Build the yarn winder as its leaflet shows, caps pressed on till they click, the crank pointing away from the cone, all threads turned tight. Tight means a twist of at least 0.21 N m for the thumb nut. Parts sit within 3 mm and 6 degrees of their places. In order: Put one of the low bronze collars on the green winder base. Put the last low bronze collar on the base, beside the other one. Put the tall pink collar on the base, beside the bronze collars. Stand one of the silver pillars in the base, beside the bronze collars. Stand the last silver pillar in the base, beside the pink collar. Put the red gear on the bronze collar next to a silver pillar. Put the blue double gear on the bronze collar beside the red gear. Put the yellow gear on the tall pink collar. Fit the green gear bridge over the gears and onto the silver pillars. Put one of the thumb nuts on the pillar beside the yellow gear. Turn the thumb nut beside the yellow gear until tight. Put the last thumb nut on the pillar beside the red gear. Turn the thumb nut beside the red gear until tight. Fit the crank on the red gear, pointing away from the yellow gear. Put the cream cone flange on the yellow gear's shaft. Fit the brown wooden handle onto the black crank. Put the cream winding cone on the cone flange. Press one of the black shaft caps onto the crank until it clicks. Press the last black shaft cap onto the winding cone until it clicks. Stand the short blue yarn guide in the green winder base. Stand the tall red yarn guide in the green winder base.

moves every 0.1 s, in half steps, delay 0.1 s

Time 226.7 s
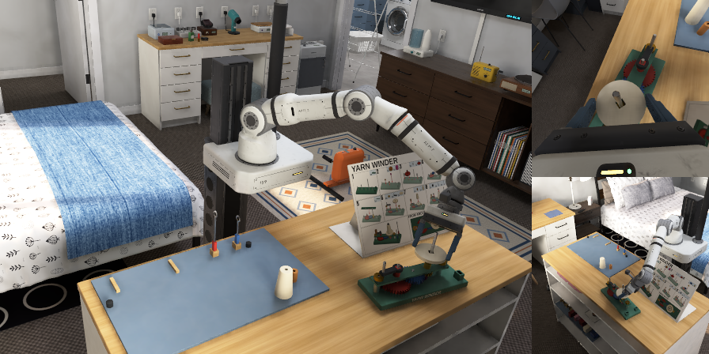C528 R633709546464579450418499557089e583624622

R500520500
R498514500
R498512500
R500510500
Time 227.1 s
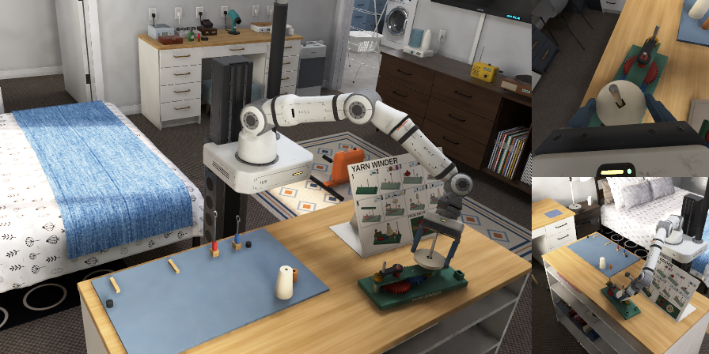C528 R633714546465579450418499557089e584627622

R500508500
R500504500
hold
hold
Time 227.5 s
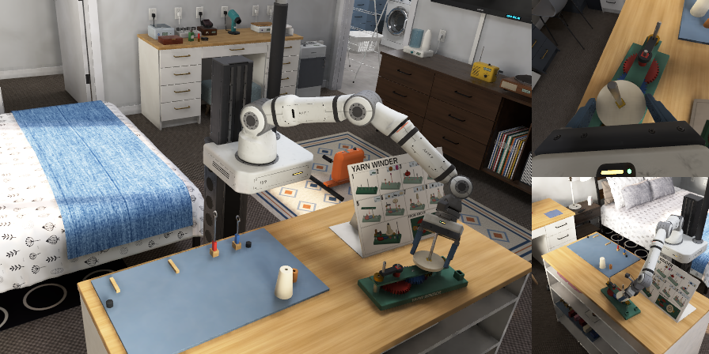C528 R633715546465579450418499557089e585628622

R500500502500500500511
hold
hold
R500500500
hold
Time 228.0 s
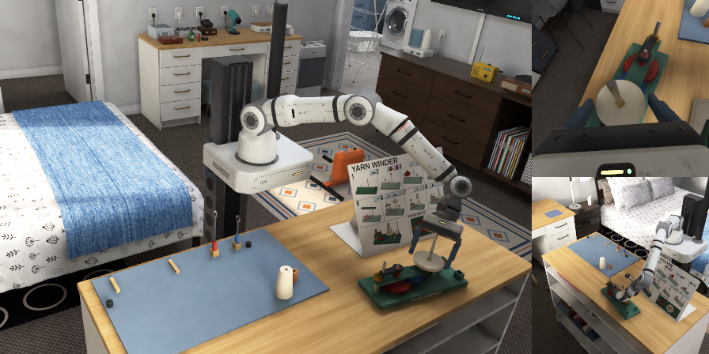C528 R633715546465579450418499557100e585628622

R498492500
R498482500
R498468500
R498456498
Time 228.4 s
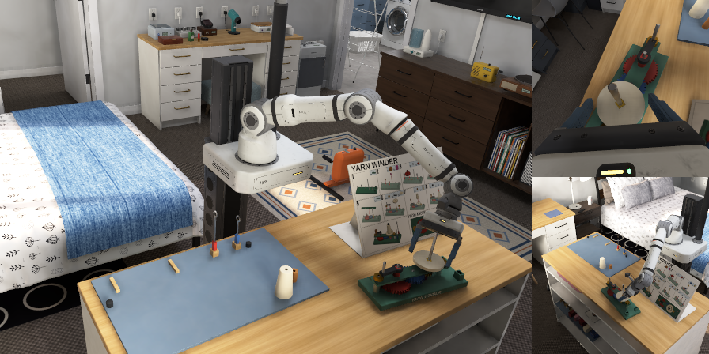C528 R633713546465579450418499557100e584627622

R489440496502498500500
R476422490504494497487
R454418479507488495500
R432430468513482492467
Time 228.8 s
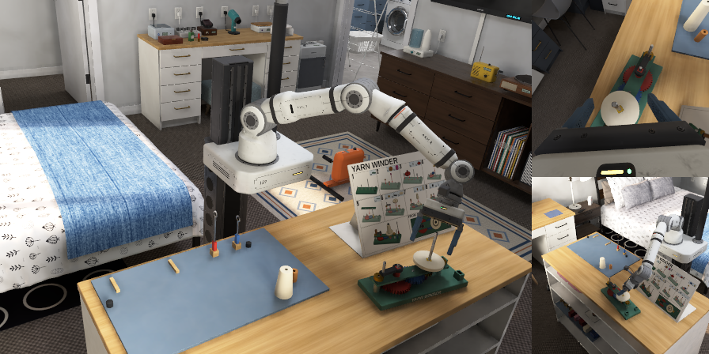C528 R630700544467580450416500554093e581619623

R417456461517476491500
R406478456519474491463
R401496461519474493500
R396506468521474493500
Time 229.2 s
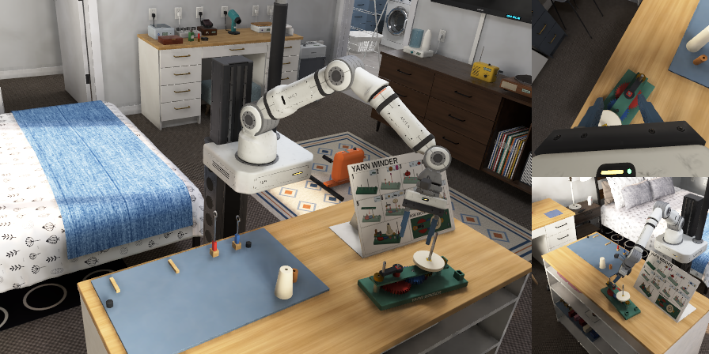C528 R613693537480587455408499540057e566602620

R395516476521474493500
R394520483521474493500
R393526489519472495500
R392530495520472497500
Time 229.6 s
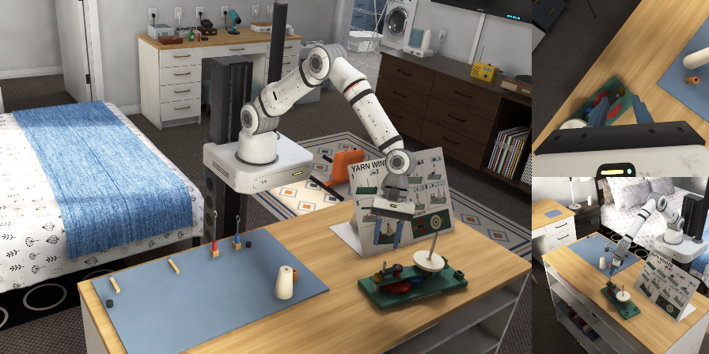C528 R592696532492594466402500522042e551593616

R393536503522472498500
R394538507522472500500
R394542511522472500500
R395544515522474500500
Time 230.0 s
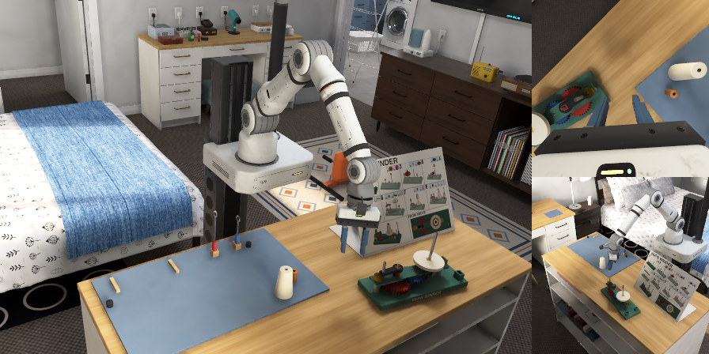C528 R570704533499598479400500502042e539590611

R396548519523474502500
R396548521521472503500
R402546522519476503500
R408544523515480504500
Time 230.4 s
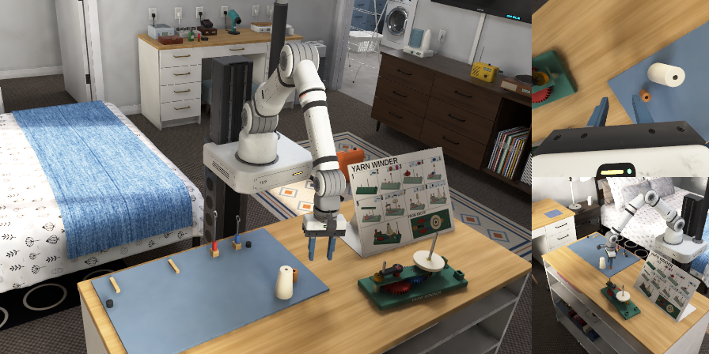C528 R549713537501600494401500484042e529591606

R428538518509488503500
R449526512504494501500
R471514507
hold
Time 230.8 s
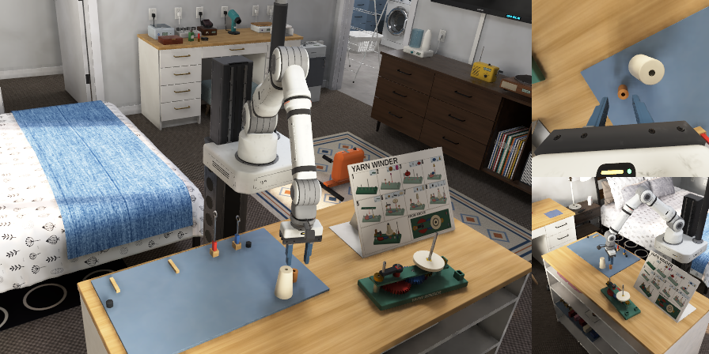C528 R536720540500600500403501476042e523593602

hold
hold
hold
R500510500
R498524498
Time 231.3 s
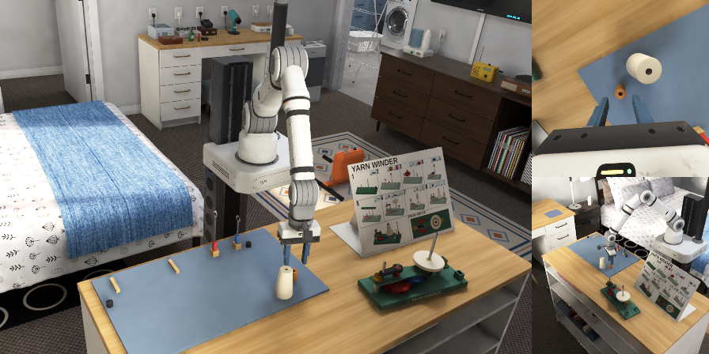C528 R535720541500600500403500476042e522593601

R498540498
R498546500
R500542500
R500534500
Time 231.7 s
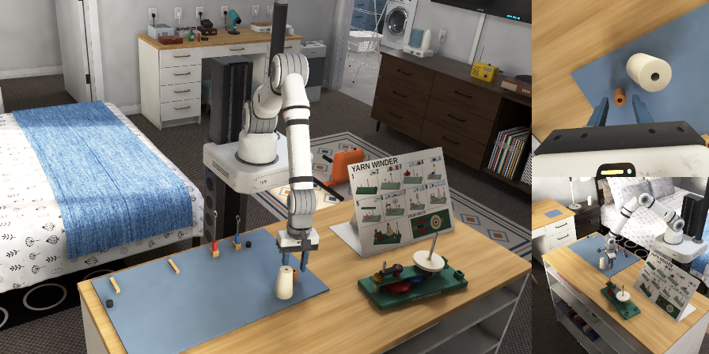C528 R535728540500600500403500476042e523597598

R500524500
R500516502
hold
R500502500
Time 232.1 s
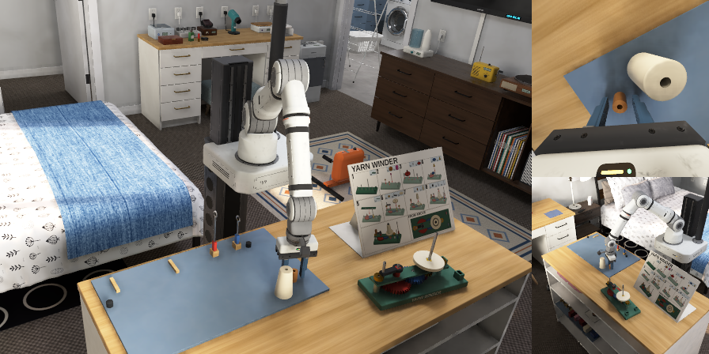C528 R535733540500600500403500476042e523601595

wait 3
R500498500500500500460
R500498500500500500460
R500500500500500500460
hold
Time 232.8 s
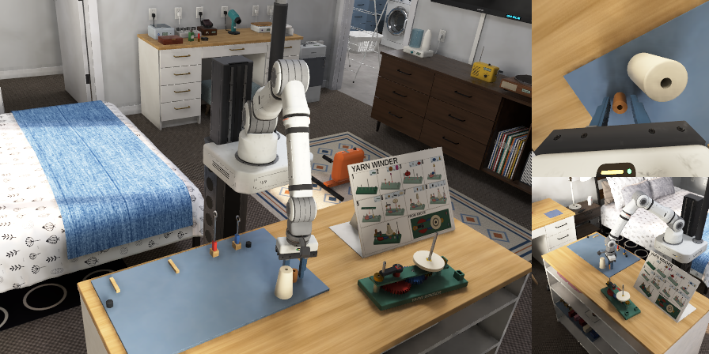C528 R535733540500600500403500476032e523601595

hold
hold
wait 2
R498488500
R500476500
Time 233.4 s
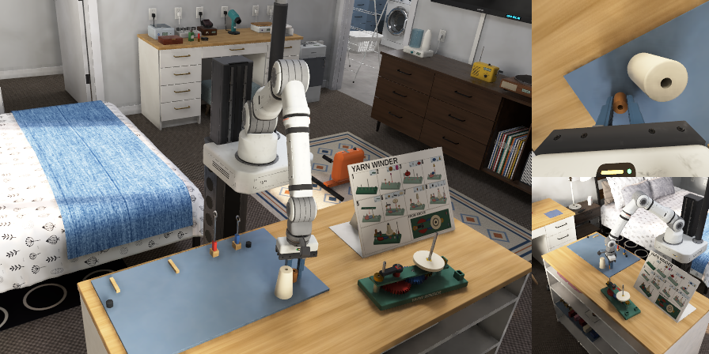C528 R535733540500600500403500476023e523601595

R506458499
R516446499
R541434493502500500500
R569428489502500498500
